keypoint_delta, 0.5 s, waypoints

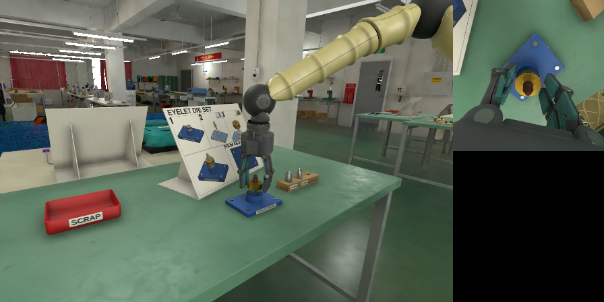R 90 264 654, 1 100 0, 91 -1 -40, 54. Base. Camera 334, 1 26 97, 100 -3 0

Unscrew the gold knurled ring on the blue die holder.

R501500499562499545434501458 B500500500
